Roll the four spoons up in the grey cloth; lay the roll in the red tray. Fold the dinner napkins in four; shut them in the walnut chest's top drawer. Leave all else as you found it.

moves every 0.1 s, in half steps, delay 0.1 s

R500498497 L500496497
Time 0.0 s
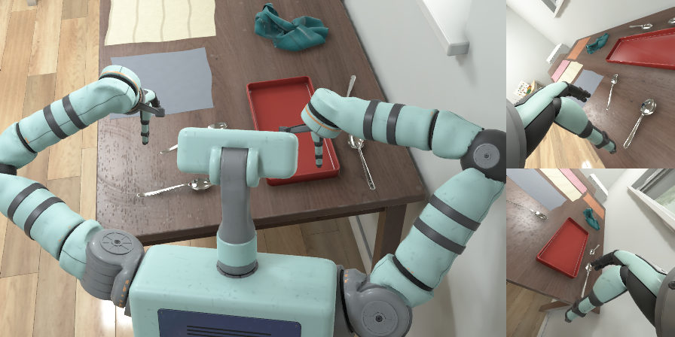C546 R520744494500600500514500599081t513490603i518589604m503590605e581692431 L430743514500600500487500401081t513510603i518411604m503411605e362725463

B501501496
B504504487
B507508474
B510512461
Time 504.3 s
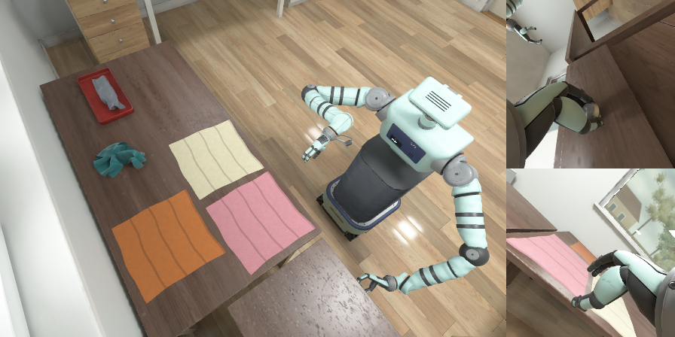C561 R570756411468591472425458449053t513507605i518572605m503572605e580751503 L627820287421523444561533428017t513475604i518443605m503448605e720760314

L550494540
L552494539
L552494539
L553494541
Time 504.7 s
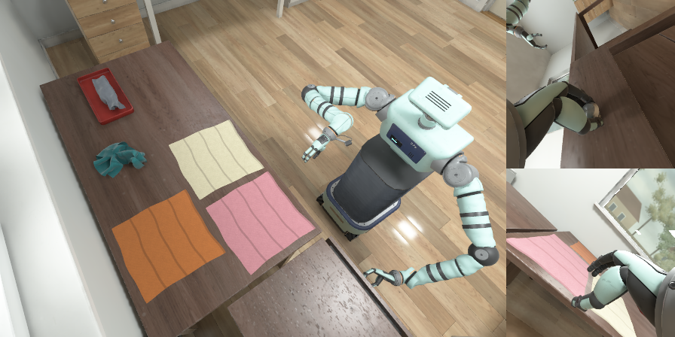C561 R570756411468591472425458449053t513507605i518572605m503572605e580751503 L635820293421523444561533428017t513475604i518443605m503447605e727758314

L553494541
L553494541
L552494539
L552494539
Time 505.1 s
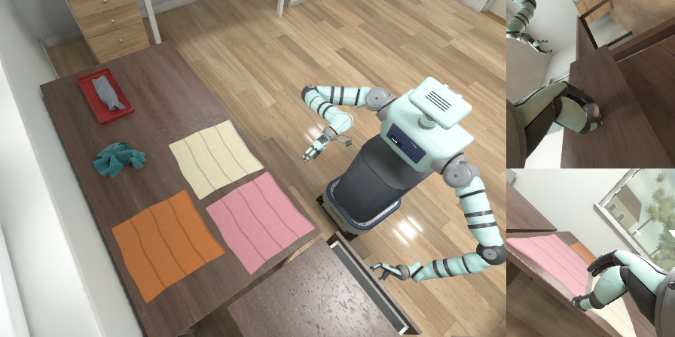C561 R570756411468591472425458449053t513507605i518572605m503572605e580751503 L644820299421523444561533428017t513475604i518443605m503448605e734755314

L553494541
L553494541
L553494541
L553494541
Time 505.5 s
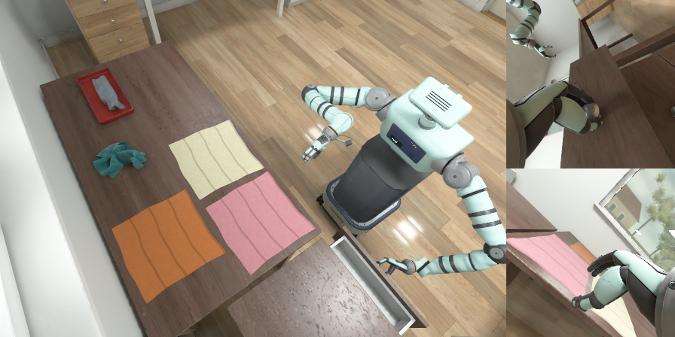C561 R570756411468591472425458449053t513507605i518572605m503572605e580751503 L652820305421523444561533428017t513475604i518443605m503448605e739753315

L553494541
L552494539
L550494538
L545494535
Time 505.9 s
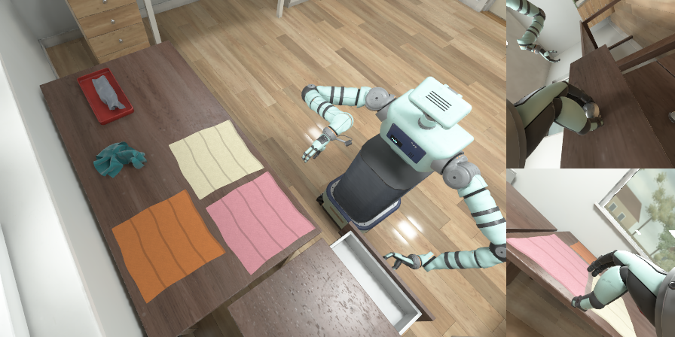C561 R570756411468591472425458449053t513507605i518572605m503572605e580751503 L660820310421523444561533428017t513475604i518443605m503448605e744751316

L538494530
L528494524
L523494519
L518494516
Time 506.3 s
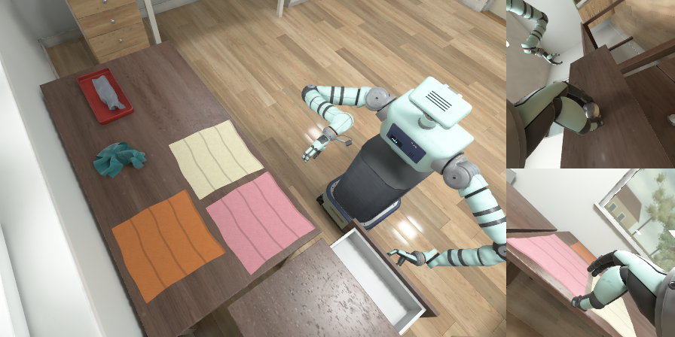C561 R570756411468591472425458449053t513507605i518572605m503572605e580751503 L665820313420523444561533428017t513475604i518443605m503448605e746749317

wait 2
L516494515
L518494516
L521494518
L523494519
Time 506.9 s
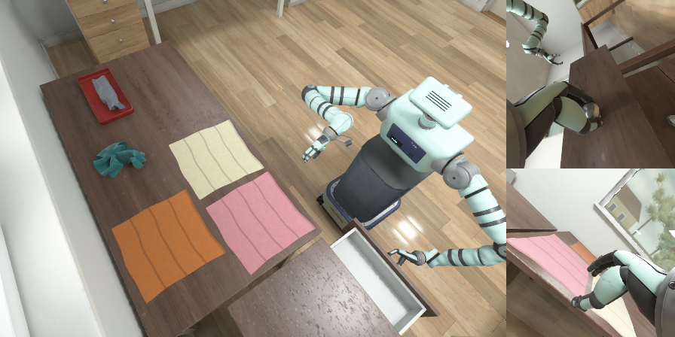C561 R570756411468591472425458449053t513507605i518572605m503572605e580751503 L665820314420523444561533428017t513475604i518443605m503448605e746749317

L523494521
L523494521
L523494521
L523494521
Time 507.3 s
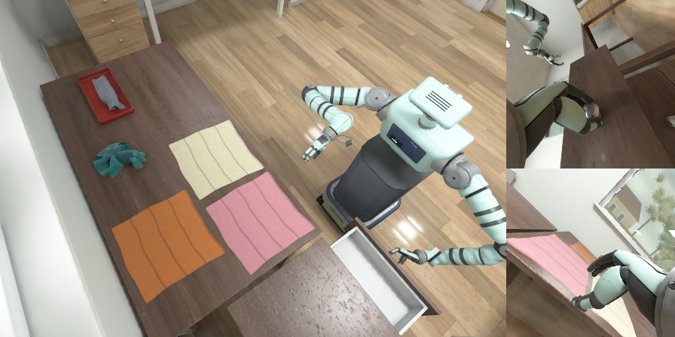C561 R570756411468591472425458449053t513507605i518572605m503572605e580751503 L667820315420523444561533428017t513475604i518443605m503448605e747749317

L523494521
L523494521
L523494521500500502500
L523494521
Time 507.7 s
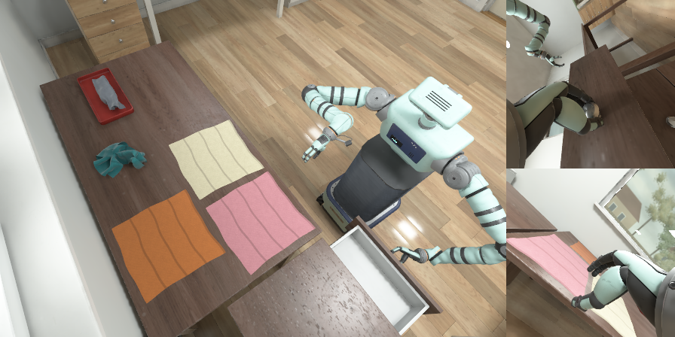C561 R570756411468591472425458449053t513507605i518572605m503572605e580751503 L669820317420523444561533428017t513475604i518443605m503448605e748748318

L523494519500502500500
L523494519
L523494521
L525494521
